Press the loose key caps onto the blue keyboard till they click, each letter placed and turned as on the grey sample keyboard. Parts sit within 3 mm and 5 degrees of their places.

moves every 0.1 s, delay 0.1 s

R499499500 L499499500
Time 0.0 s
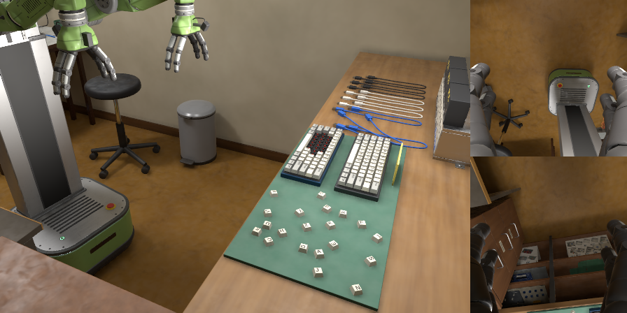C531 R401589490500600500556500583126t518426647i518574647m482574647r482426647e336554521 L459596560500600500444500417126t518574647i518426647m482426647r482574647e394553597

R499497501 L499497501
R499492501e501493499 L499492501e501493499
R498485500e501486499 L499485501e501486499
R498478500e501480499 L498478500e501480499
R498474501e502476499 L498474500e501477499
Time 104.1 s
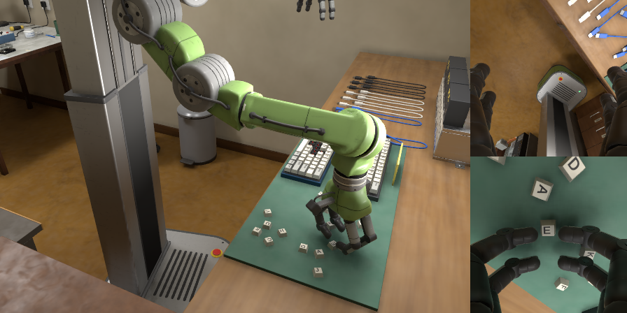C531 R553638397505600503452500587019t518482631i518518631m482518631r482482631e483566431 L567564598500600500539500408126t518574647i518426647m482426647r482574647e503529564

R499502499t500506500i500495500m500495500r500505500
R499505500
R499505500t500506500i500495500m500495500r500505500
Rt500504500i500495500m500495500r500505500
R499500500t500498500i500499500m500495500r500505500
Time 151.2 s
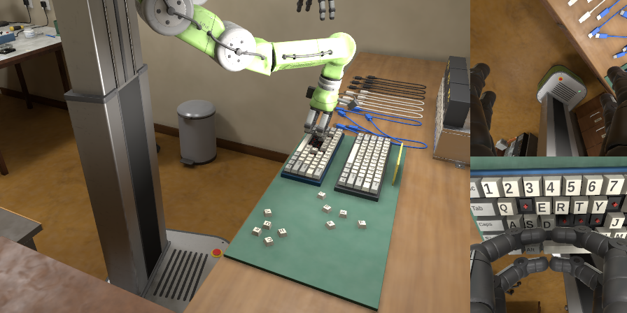C531 R558631502488599505458500409003t518491629i518510629m482508629r482492629e495558469 L567564598500600500539500408126t518574647i518426647m482426647r482574647e503529564

R498500500t500500501i500500501m500502501r500499501
R498501500i500502502m500503502
R499501499
hold
hold
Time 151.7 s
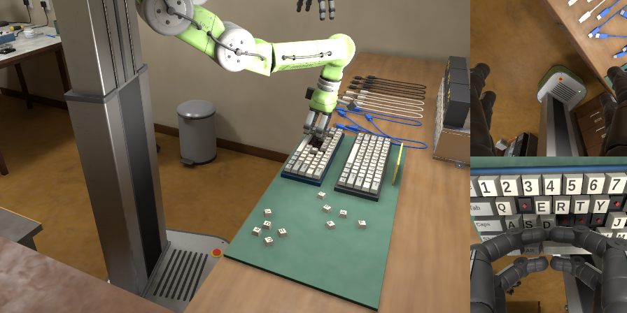C531 R558632502488599505458500409002t518491630i518509630m482509630r482491630e495558469 L567564598500600500539500408126t518574647i518426647m482426647r482574647e503529564

hold
hold
R498507500501500501500
R498513500
R499511499
R498506498
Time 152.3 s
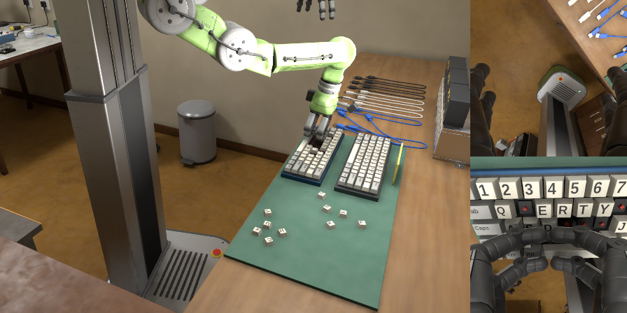C531 R558634502487599506458500409001t518492629i518509629m482509630r482491630e496558469 L567564598500600500539500408126t518574647i518426647m482426647r482574647e503529564

R497498498
R498490498t500498503i500501503
R499489499
hold
Rt500500499i500500499
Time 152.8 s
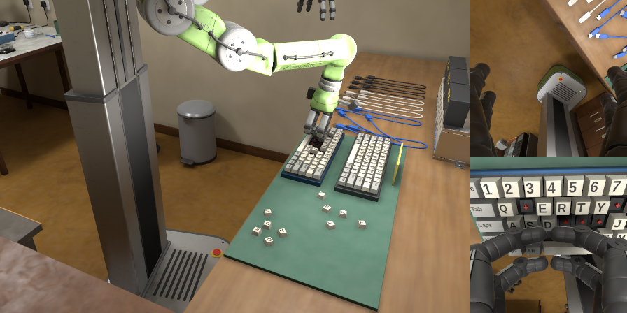C531 R558632502487599506458500409004t518490631i518510631m482509630r482491630e495558469 L568564598500600500539500408126t518574647i518426647m482426647r482574647e503529564

Rt500501499i500499499
hold
R499499499
R499498493500502500500t500494500i500506500m500506500r500494500
R497495483501504500500t500491500i500509500m500509500r500491500
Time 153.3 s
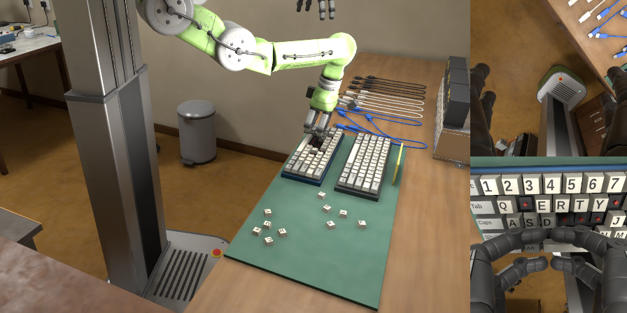C531 R558631502487599506458500409003t518491630i518509631m482509630r482491630e495558469 L567564598500600500539500408126t518574647i518426647m482426647r482574647e503529564

R495495469501506501500i500508500m500508500
R493497456500507501500t500496500
R492499448500507501500
R491501446500506501500
R492502446500506501500
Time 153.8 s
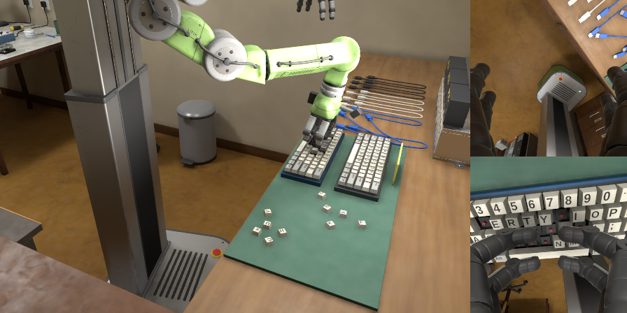C531 R556630485487599508449501414020t518482631i518518631m482518631r482483630e489562460 L567564598500600500539500408126t518574647i518426647m482426647r482574647e503529564

R493502447500506501500
R493502447500506501500
R492502447500506501500
R492502446500506501500
R492503447500506501500
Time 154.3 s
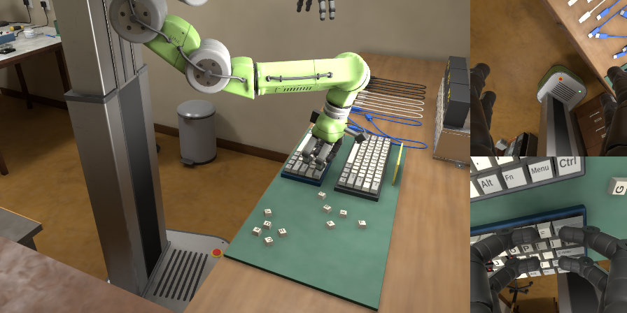C531 R552631458487598511440501420020t518482631i518518631m482518631r482482630e483564450 L567564598500600500539500408126t518574647i518426647m482426647r482574647e503529564

R492504448500507501500
R493504450500507501500
R494508457500506501500
R496515469500506501500
R497516483499505501500
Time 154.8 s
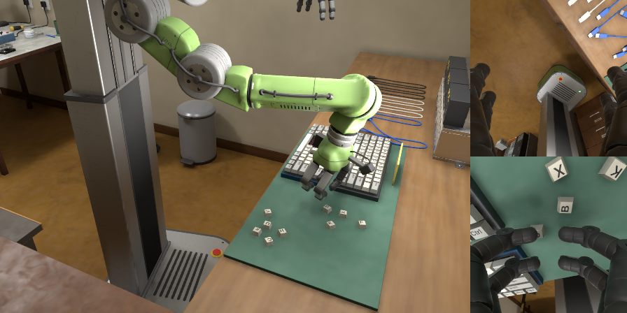C531 R549633432487598514431501428020t518482631i518518631m482518631r482482630e483564441 L567564598500600500539500408126t518574647i518426647m482426647r482574647e503529564

R498508493
hold
R499499500
hold
R499502500t500506500i500495500m500495500r500505500
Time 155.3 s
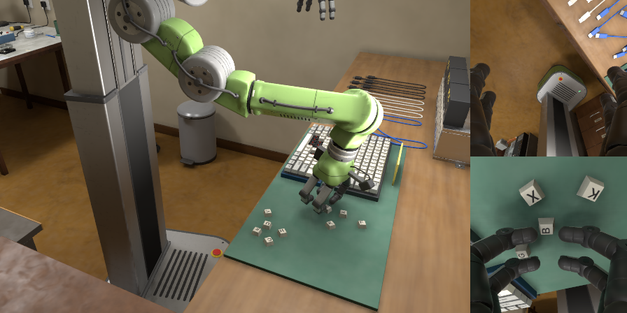C531 R549637427486598514427500431020t518482631i518518631m482518631r482482630e484564439 L567564598500600500539500408126t518574647i518426647m482426647r482574647e503529564

R500505500500500499500
R500506500i500495500m500495500
Rt500503500i500495500m500495500r500505500
Rt500498500i500499500m500495500r500505500
Rm500495500r500505500
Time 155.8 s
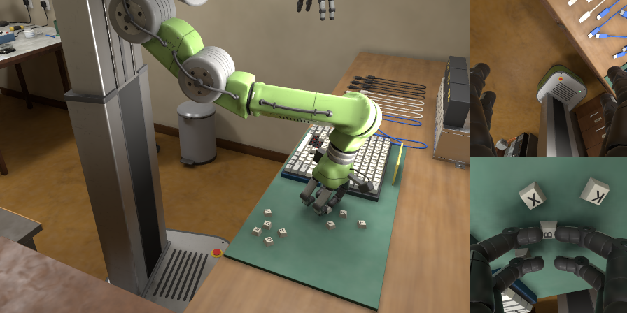C531 R549639427487598514427500431011t518487631i518514631m482513631r482487630e484565440 L567564598500600500539500408126t518574647i518426647m482426647r482574647e503529564

Ri500500499m500495500r500505500
Rm500495500r500505500
Rt500501499i500498499m500499499r500501499
Rt500503498i500495498m500497497r500503497
Rt500504499i500494498m500497497
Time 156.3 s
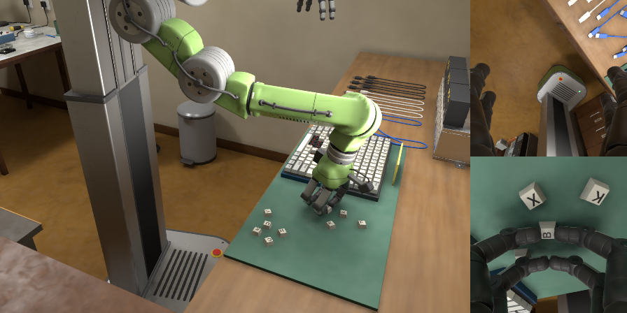C531 R549640427487598514427500431012t518486630i518513630m482507631r482493631e484565440 L567564598500600500539500408126t518574647i518426647m482426647r482574647e503529564

Rr500503498
hold
hold
R499498499
R499496499
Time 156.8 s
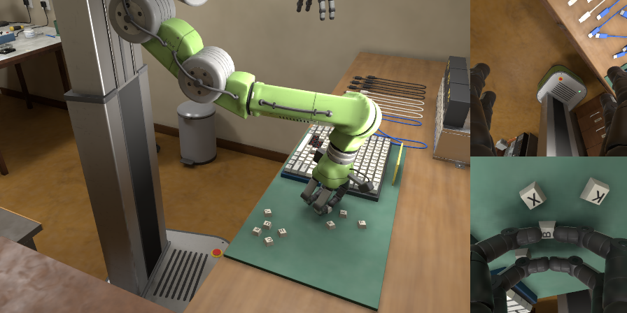C531 R549639427487598514427500431010t518486631i518513631m482507629r482494629e484565440 L567564598500600500539500408126t518574647i518426647m482426647r482574647e503529564

R499493499
R499491500
R499493500
hold
R499499500
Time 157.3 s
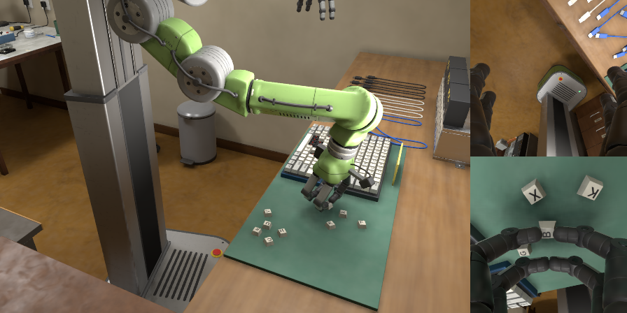C531 R549636427487598514427500431010t518486631i518513631m482507629r482494629e483564440 L567564598500600500539500408126t518574647i518426647m482426647r482574647e503529564

R499499500
hold
R499496504500504500500
R500491513500511500500
R501486525501516500500
R502485535501518500500
R502487541500519500500
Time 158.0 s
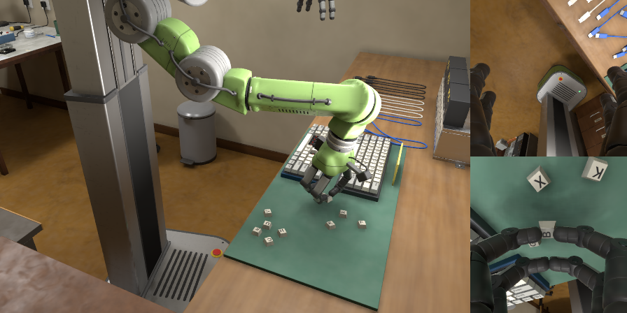C531 R549633433489598516419500441010t518486631i518513631m482507629r482494629e482565441 L567564598500600500539500408126t518574647i518426647m482426647r482574647e503529564

R502491543501519500500
R503495542501518500500
R503497541501518500500
R503497541501519500500
R502498541501519500500
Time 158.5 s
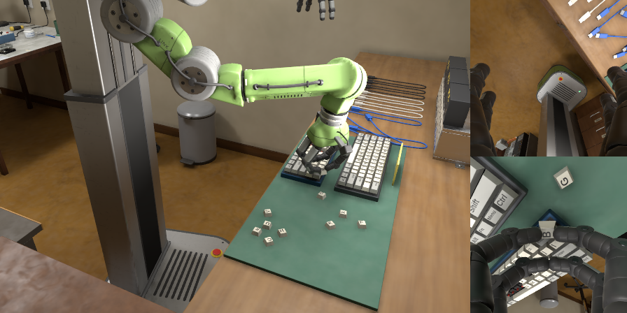C531 R551629455495598519404500471010t518486631i518512631m482507629r482494629e478567448 L567564598500600500539500408126t518574647i518426647m482426647r482574647e503529564

R502498541501518500500
R502497540501518500500
R503497540501519499500
R503498540501519499500
R502499540501519499500
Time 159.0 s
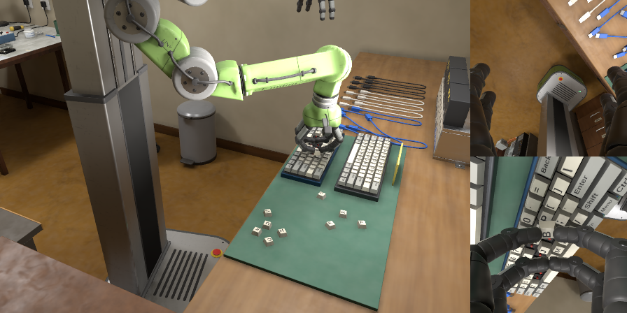C531 R553628476501598520400500504010t518486631i518512631m482507629r482494629e476569453 L567564598500600500539500408126t518574647i518426647m482426647r482574647e503529564

R502499538501519500500
R502501531501519500500
R502502522501518499500
R501506512501514499500
R500510504
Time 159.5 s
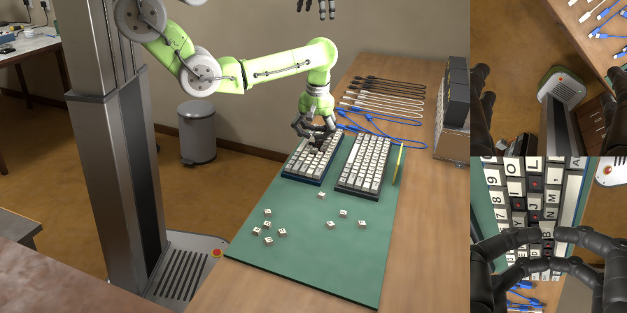C531 R555629494508598518407501537010t518486631i518512631m482507629r482494629e477570458 L567564598500600500539500408126t518574647i518426647m482426647r482574647e503529564

R499511500501502500500
hold
R499501499
hold
hold
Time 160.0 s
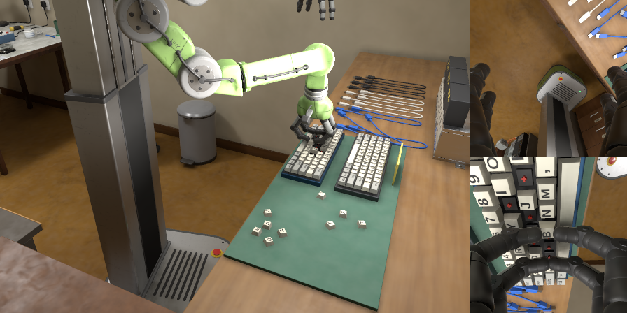C531 R556632495510598519410501543010t518486631i518512631m482507629r482494629e476570458 L567564598500600500539500408126t518574647i518426647m482426647r482574647e503529564

hold
R498500499i500496498m500498499r500502499
R498501499499500499500t500501500i500499500m500499500r500501500
Rt500499500i500501500m500501500r500499500
Rt500498500
Rt500497500i500502500m500502500r500498500
Rt500497500i500503500m500503500r500497500
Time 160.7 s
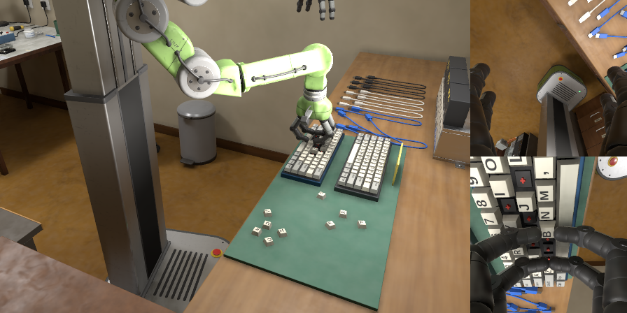C531 R555633495510598518410502543012t518486631i518513631m482507630r482493629e476570458 L567564598500600500539500408126t518574647i518426647m482426647r482574647e503529564

Rt500499500m500507501r500493501
Ri500501500
Rt500506500i500496500m500499501r500501501
R499496500t500507499i500495499
R499493500i500495499
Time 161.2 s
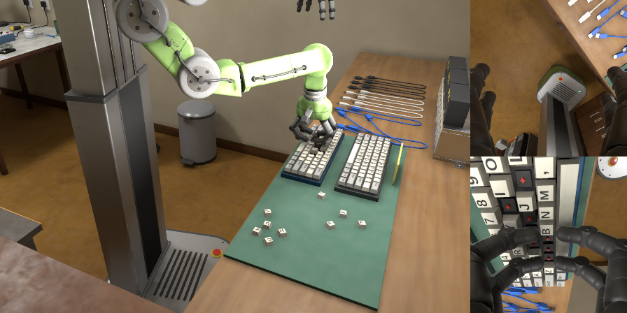C531 R555633495510598518410502543015t518484631i518515631m482513631r482487630e476570458 L567564598500600500539500408126t518574647i518426647m482426647r482574647e503529564

R500495501497500502500t500502499m500497499r500502499
R501498502494499504500t500503498i500495497m500495497r500505497
R501500502t500499500i500499500m500499499r500501499
R500501500t500501499i500497498m500497498r500504498
Rt500499502i500501502m500502502r500498502
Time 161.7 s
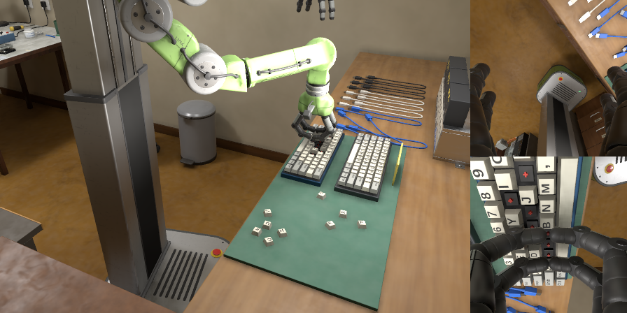C531 R556631496507599513409501542001t518491629i518509629m482507629r482493629e479569461 L567564598500600500539500408126t518574647i518426647m482426647r482574647e503529564

R499500499t500500501m500502501
R499501499t500500501
hold
hold
R499500499
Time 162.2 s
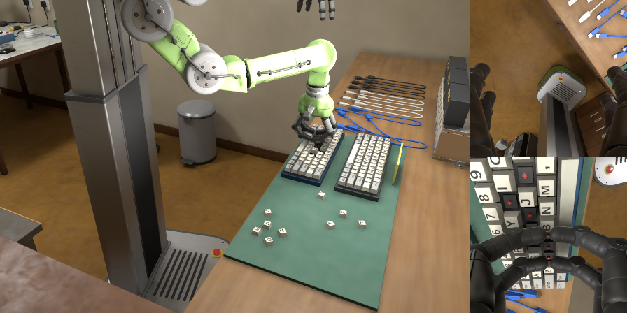C531 R556632496507599513409501542003t518490631i518509631m482509630r482491631e479569460 L567564598500600500539500408126t518574647i518426647m482426647r482574647e503529564

hold
hold
hold
hold
R499499500500500501500
R500500500
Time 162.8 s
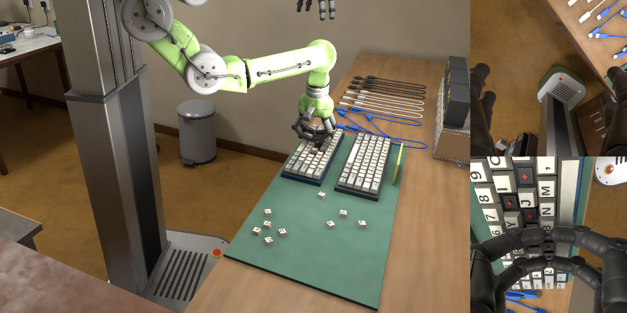C531 R556632496507599513409501542003t518491631i518509631m482509630r482491631e479569460 L567564598500600500539500408126t518574647i518426647m482426647r482574647e503529564

R500506499
R499513499
R498510499
R497506499
R497498499500500501500t500499502
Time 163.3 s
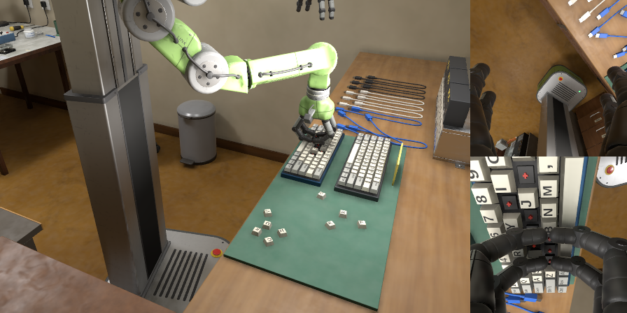C531 R556634496506599512409500542001t518492629i518509629m482509630r482491631e480569461 L567564598500600500539500408126t518574647i518426647m482426647r482574647e503529564

R498490499t500499503i500501503
R499489499
R499492499i500500501
Rt500500499i500500499
hold
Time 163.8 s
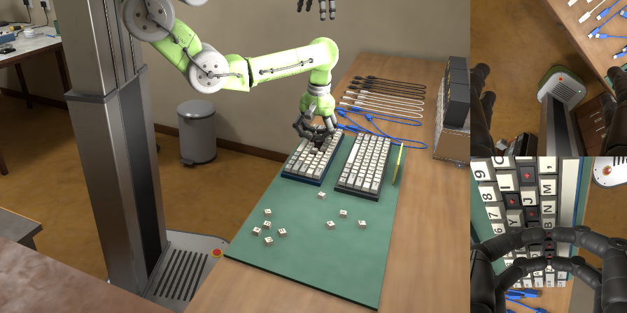C531 R556631496505599512409500542003t518490632i518510632m482509630r482491631e480568461 L567564598500600500539500408126t518574647i518426647m482426647r482574647e503529564

R499499498t500498499i500502499m500502500r500497500
R498498488500495500500t500492500i500508500m500508500r500492500
R497496475499489500500t500492500i500508500m500508500r500492500
R496496459499486500500
R495498448499486501500r500497500
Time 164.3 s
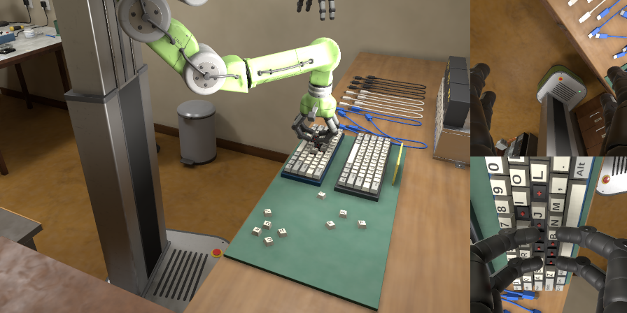C531 R555630489504599512406500533017t518483631i518516631m482516630r482484631e479568459 L567564598500600500539500408126t518574647i518426647m482426647r482574647e503529564

R494500443498486501500
R495501443498486500500
R495502442498486500500
R495502442498486500500
R495503442498485500500
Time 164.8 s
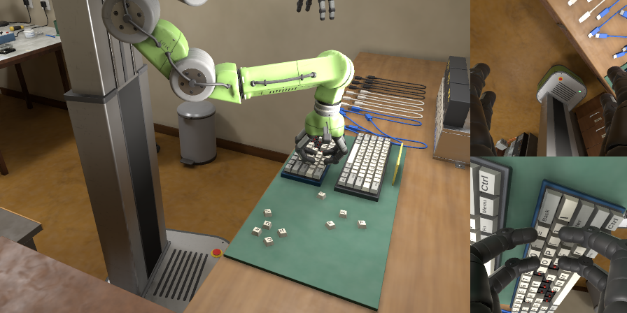C531 R553630460501599511400500508020t518482630i518518631m482517630r482482631e476569451 L567564598500600500539500408126t518574647i518426647m482426647r482574647e503529564

R495503442497485500500
R495503442497486500500
R495505442498486500500
R494510444498486500500
R495514448498486500500
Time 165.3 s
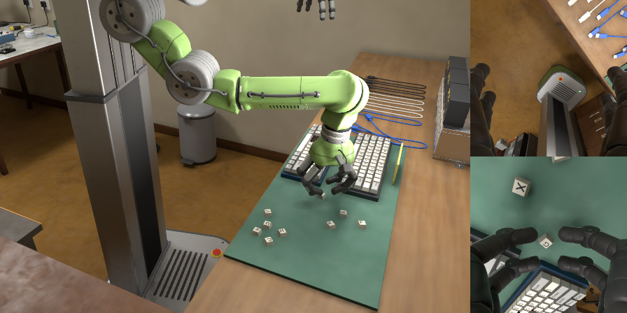C531 R551633430498600508402500482020t518482630i518518631m482518630r482482631e477568444 L567564598500600500539500408126t518574647i518426647m482426647r482574647e503529564

R495513460498486499500
R497509473498487499500
R497505486498492499500
R499501495498497500500
hold
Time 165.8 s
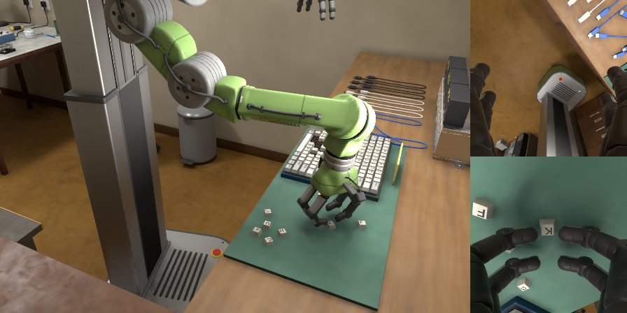C531 R549638414498600506407500463020t518482630i518518631m482518630r482482631e479567438 L567564598500600500539500408126t518574647i518426647m482426647r482574647e503529564

hold
R499503501t500504500i500497500m500497500r500503500
R499506500t500506500i500495500m500495500r500505500
R499505500t500506500r500505500
R500501500500500499500t500504500i500495500m500495500r500505500
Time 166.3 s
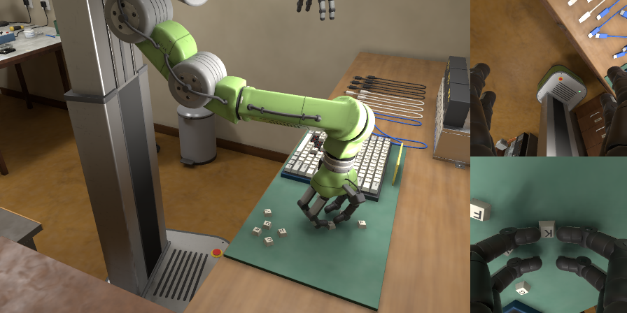C531 R550640414497600505407499463013t518486631i518515631m482515631r482485631e479567438 L567564598500600500539500408126t518574647i518426647m482426647r482574647e503529564

Rt500503500i500495500m500495500r500505500
Rt500498500i500500499m500495500r500505500
Ri500500499m500495500r500505499
Rm500495500r500505499
Rt500501499i500499499m500499499r500501499
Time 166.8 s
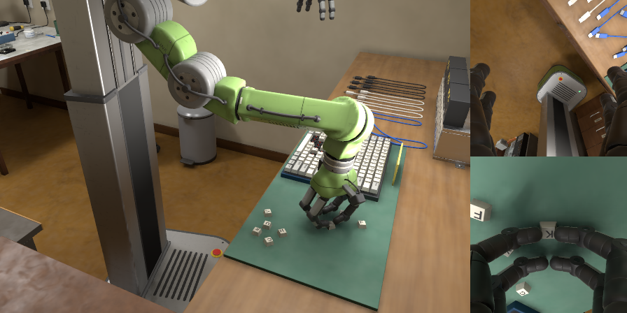C531 R550640414498600505407500463011t518486631i518513630m482508631r482492631e479567438 L567564598500600500539500408126t518574647i518426647m482426647r482574647e503529564

Rt500504499i500495498m500497498r500503498
Rt500503500i500498500m500497500r500502500
Rt500501500i500500501m500499500r500500501
Rt500502499i500497499m500497499r500503499
Rt500503498i500496497m500497497r500504497
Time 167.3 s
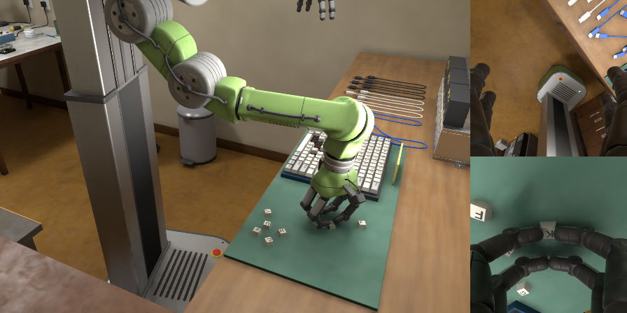C531 R550640414498600505407500463010t518488631i518513631m482507631r482493631e479567438 L567564598500600500539500408126t518574647i518426647m482426647r482574647e503529564

R498497500t500504498i500495497m500495497r500505497
R498494500m500496498
R499492499i500495498
R500491499
hold
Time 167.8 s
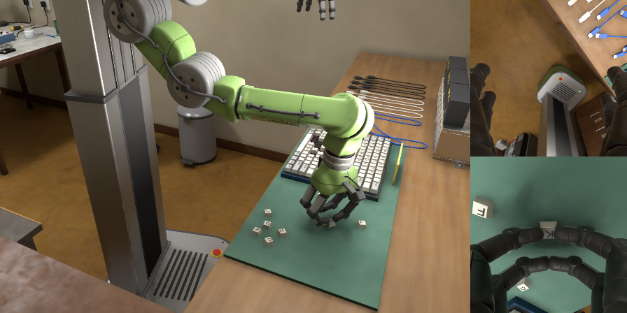C531 R550637414498600505407500463009t518488631i518513631m482506630r482494630e479567438 L567564598500600500539500408126t518574647i518426647m482426647r482574647e503529564

hold
hold
R501497504500508500500
R502494510500516500500
R502493516500519500500
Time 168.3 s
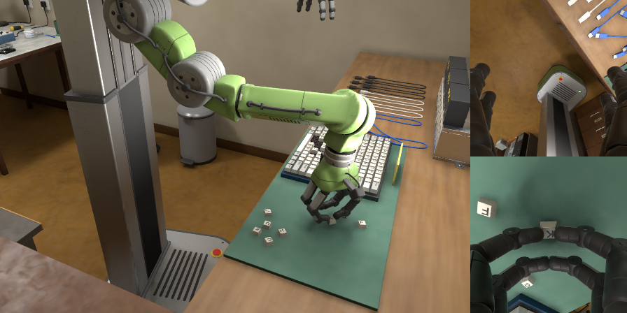C531 R550636415498600505405500470009t518488631i518513631m482506630r482494630e479567439 L567564598500600500539500408126t518574647i518426647m482426647r482574647e503529564

R502494519501519500500
R502494520501520500500
R502495520500520500500
R502496520500519500500
R503496520501519500500
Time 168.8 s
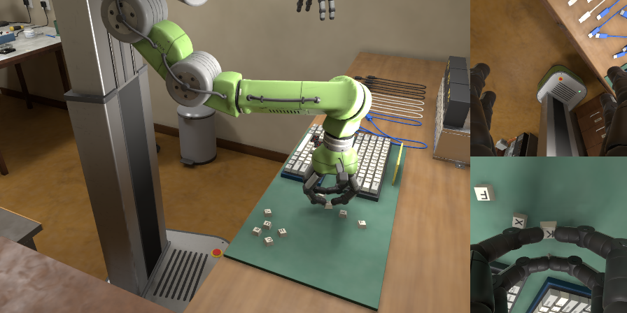C531 R552633426500600505400500505009t518488631i518513631m482506630r482494630e477568442 L567564598500600500539500408126t518574647i518426647m482426647r482574647e503529564

R502496520501519500500
R502496519500519500500
R502497519500519500500
R502496519501520500500
R502497519501520500500
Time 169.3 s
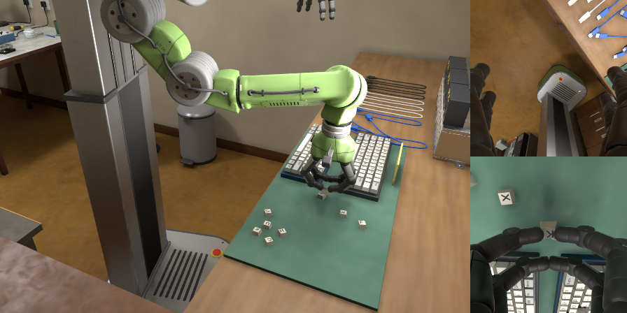C531 R554631436502600505408500539009t518488631i518513631m482506630r482494630e476569445 L567564598500600500539500408126t518574647i518426647m482426647r482574647e503529564

R502497518501519500500
R503497518501519500500
R502497518501519500500
R502498518500519500500
R501497518500519500500
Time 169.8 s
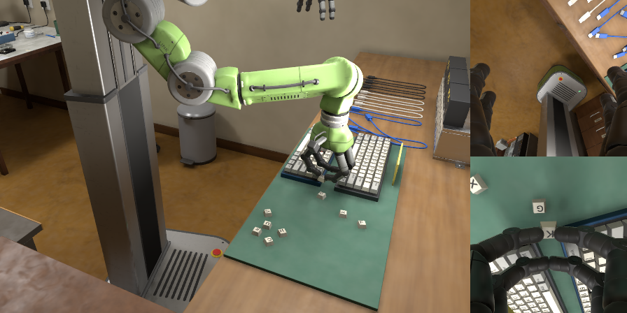C531 R555630446503600505427499568009t518488631i518513631m482506630r482494630e476570447 L567564598500600500539500408126t518574647i518426647m482426647r482574647e503529564

R501497518501519499500
R501498518501519499500
R501499517501519500500
R501498517500519500500
R501498517500519500500
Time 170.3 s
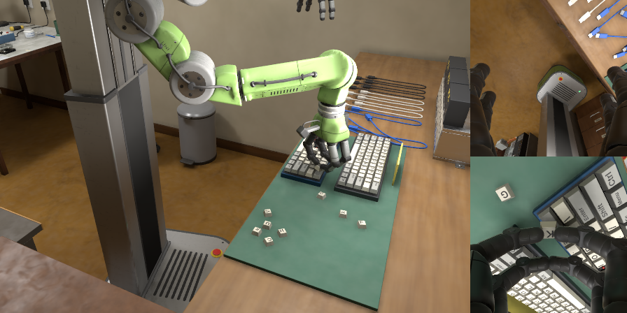C531 R556629455505600504454499589009t518488631i518513631m482506630r482494630e476570450 L567564598500600500539500408126t518574647i518426647m482426647r482574647e503529564

R501498517500520500500
R500499517501520500500
R499499517501519500500
R500499517501519499500
R500499517500519499500
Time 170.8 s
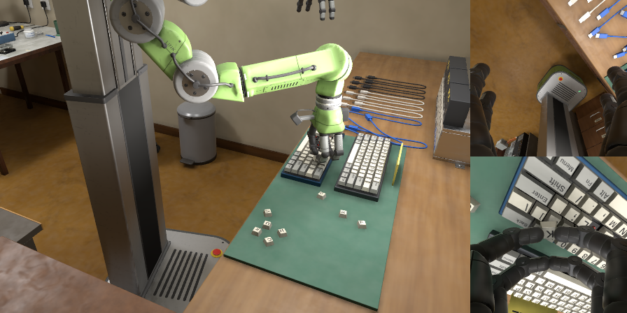C531 R557629465506600502488499599009t518488631i518513631m482506630r482494630e476570453 L567564598500600500539500408126t518574647i518426647m482426647r482574647e503529564

R499500517500519500500
R499500517501519500500
R499501516501519500500
R499501514500519500500
R498502510500519500500
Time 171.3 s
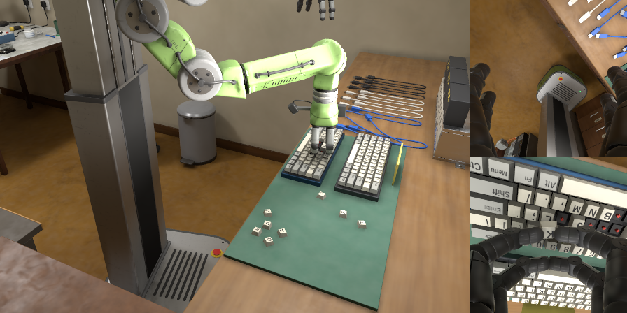C531 R557629473506600500523499597009t518488631i518513631m482506630r482494630e478571456 L567564598500600500539500408126t518574647i518426647m482426647r482574647e503529564

R498504507500518499500
R498507503500512499500
R499509500
R499507499
hold
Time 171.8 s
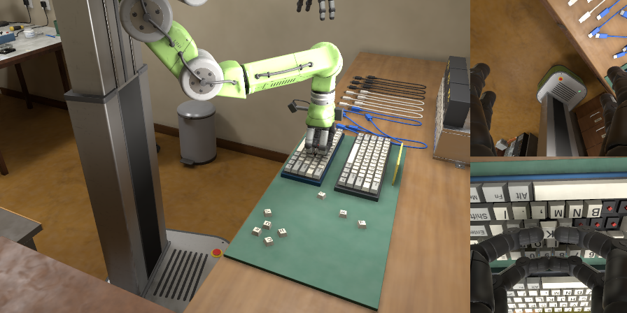C531 R557633476507600498543499590009t518488631i518513631m482506630r482494630e478571457 L567564598500600500539500408126t518574647i518426647m482426647r482574647e503529564

hold
hold
R499500499500500499500t500501499i500497498m500498499r500502499
R499500499500500498500t500501500i500499500m500499500r500501500
Rt500499500i500501500m500501500r500499500
Rt500498500i500502500m500502500r500498500
